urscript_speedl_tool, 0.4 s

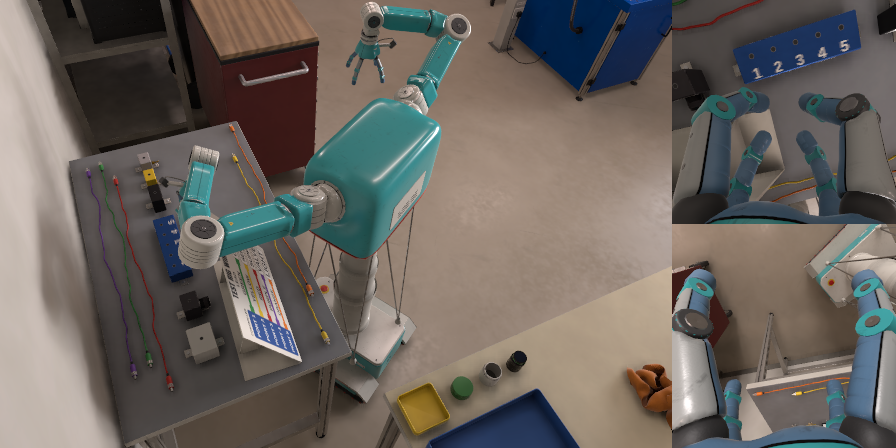R 168 1101 1566, 0 100 0, -57 0 -82, 126, tips 0 -73 123, 72 0 123, 0 72 123, -72 0 123. L -362 1188 970, -32 95 -4, -76 -24 61, 38, tips 0 26 123, 25 0 123, 0 -25 123, -25 0 123. Base. Camera 1419, 5 78 62, 100 -6 0

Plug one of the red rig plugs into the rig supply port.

speedl(in_tool([0.001, 0.000, 0.000, 0.00, 0.00, 0.00]), a=5) # right
rq_move(0) # right
set_thumb([0.000, 0.000, 0.000]) # right
set_index([0.000, 0.000, 0.000]) # right
set_middle([0.000, 0.000, 0.000]) # right
set_ring([0.000, 0.000, 0.000]) # right
speedl(in_tool([0.167, -0.117, 0.019, 0.07, 0.28, -0.65]), a=5) # left
rq_move(179) # left
set_thumb([0.000, 0.000, 0.000]) # left
set_index([0.000, 0.000, 0.000]) # left
set_middle([0.000, 0.000, 0.000]) # left
set_ring([0.000, 0.000, 0.000]) # left
set_base([0.000, 0.000, 0.000])
